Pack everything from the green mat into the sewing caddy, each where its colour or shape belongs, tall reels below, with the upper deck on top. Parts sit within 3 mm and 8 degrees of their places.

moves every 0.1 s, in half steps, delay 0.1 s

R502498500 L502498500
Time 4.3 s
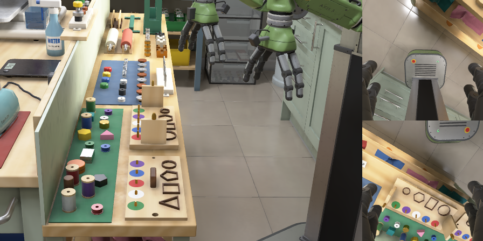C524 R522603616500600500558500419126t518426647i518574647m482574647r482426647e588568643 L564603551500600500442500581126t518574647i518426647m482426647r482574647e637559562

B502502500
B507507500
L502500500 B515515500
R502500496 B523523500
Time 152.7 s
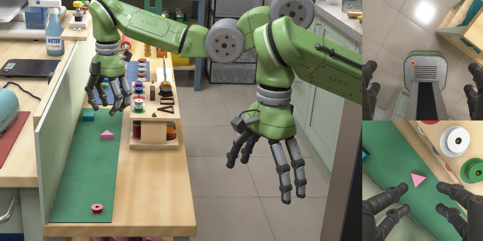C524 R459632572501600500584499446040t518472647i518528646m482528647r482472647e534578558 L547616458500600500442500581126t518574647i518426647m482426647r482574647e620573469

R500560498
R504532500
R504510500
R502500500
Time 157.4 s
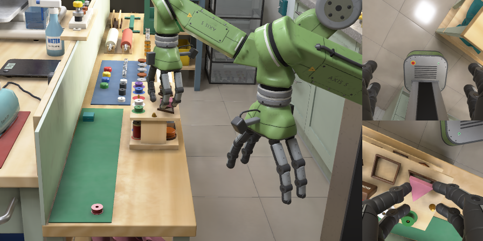C524 R497623571499600500546500411028t518478647i518522647m482528647r482472647e569584553 L547616458500600500442500581126t518574647i518426647m482426647r482574647e620573469

R502502500500498500500
R502508500500496500500
R502512498500496500500
R502514498
R502512500
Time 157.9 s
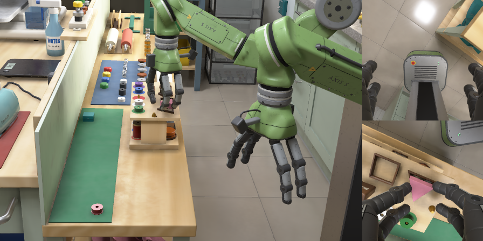C524 R497625571500600500548500412028t518478647i518522647m482528647r482472647e569585553 L547616458500600500442500581126t518574647i518426647m482426647r482574647e620573469

R504510500
hold
Rt500501500i500499499
Rt500502500i500498499
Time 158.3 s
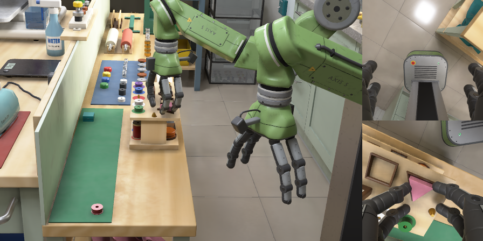C524 R497627570500600500548500412028t518478647i518522647m482528647r482472647e569586553 L547616458500600500442500581126t518574647i518426647m482426647r482574647e620573469

Rt500504499i500498498
Rt500506499i500496499
R502500502t500492499i500509499
Rt500485499i500512500
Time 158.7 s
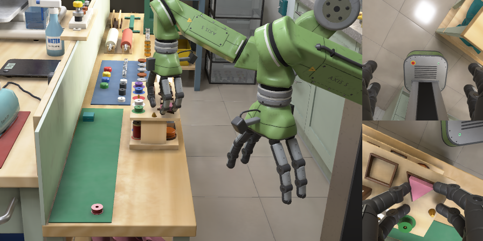C524 R497627571500600500548500412029t518477647i518523646m482528647r482472647e569586553 L547616458500600500442500581126t518574647i518426647m482426647r482574647e620573469

Rt500481498i500513500
Rt500496500i500507501
Rt500506501i500499501
Rt500510501i500495500
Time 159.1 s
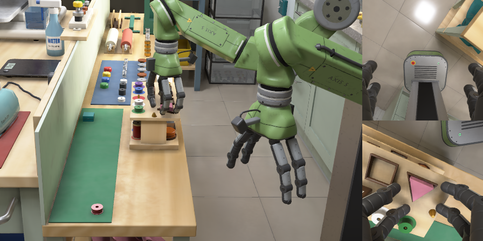C524 R497627571500600500548500412058t518461646i518535646m482528647r482472647e569586553 L547616458500600500442500581126t518574647i518426647m482426647r482574647e620573469

Rt500507500i500495500
hold
hold
Ri500499500
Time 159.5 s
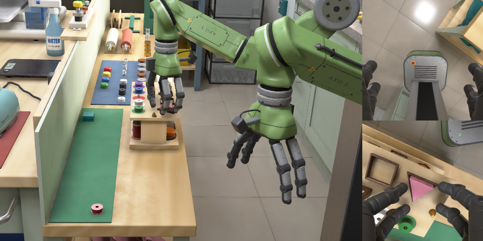C524 R497627571500600500548500412042t518472647i518530647m482528647r482472647e569586553 L547616458500600500442500581126t518574647i518426647m482426647r482574647e620573469

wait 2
R496484496i500498500
R487472491
R468472464
R452484437
R443492415500502498500
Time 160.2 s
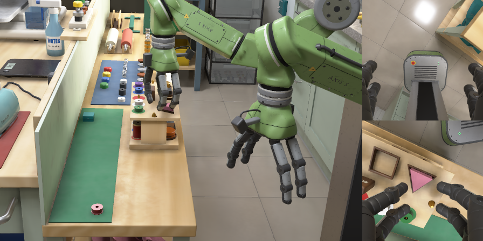C524 R494623568500600500548500412040t518472647i518528647m482528647r482472647e566584553 L547616459500600500442500581126t518574647i518426647m482426647r482574647e620573469

R444496405
R450500403500502500500
R454502401
R458504400498502500500
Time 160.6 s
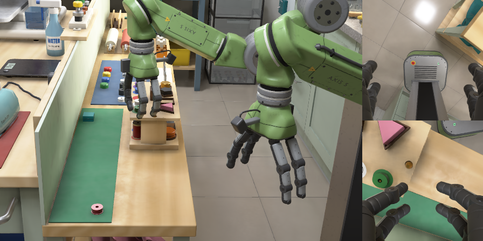C524 R482623550501600501547501412040t518472647i518528647m482528647r482472647e555583551 L547616458500600500442500581126t518574647i518426647m482426647r482574647e620573469

R458504398498504500500
R458508398
R460510398
R462512398500502500500
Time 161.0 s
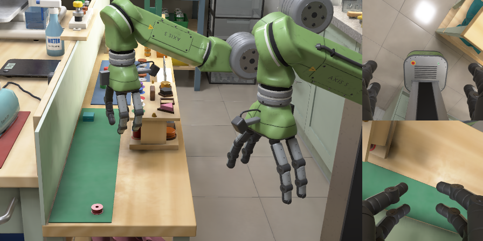C524 R473624529502600501545500411040t518472647i518528647m482528647r482472647e544583544 L547616458500600500442500581126t518574647i518426647m482426647r482574647e620573469

R464516398
R466520398498502500500
R470524400498502502500
R474532401498502502500
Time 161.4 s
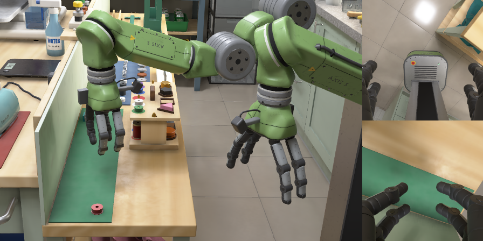C524 R464628508503600502544500410040t518472647i518528647m482528647r482472647e533580535 L547616458500600500442500581126t518574647i518426647m482426647r482574647e620573469

R476540403498502500500
R485552413498502500500
R494560424
R507562451498502502500
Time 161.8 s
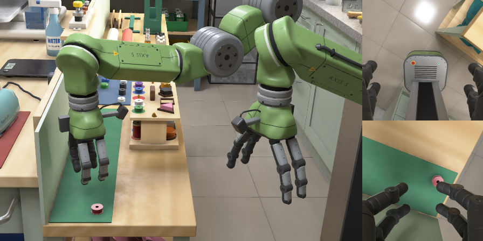C524 R459636489504600502543500410040t518472647i518528647m482528647r482472647e525575524 L547616458500600500442500581126t518574647i518426647m482426647r482574647e621573469

R513552475
R512532493498502502500
hold
hold
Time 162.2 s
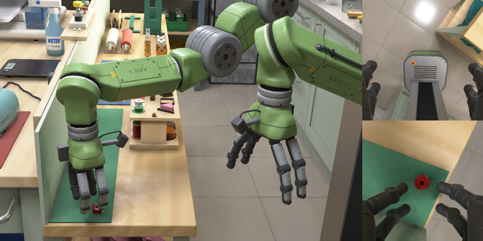C524 R461646481503600502542500409040t518472647i518528647m482528647r482472647e524574520 L547616458500600500442500581126t518574647i518426647m482426647r482574647e621573469

hold
hold
hold
hold
R500498502
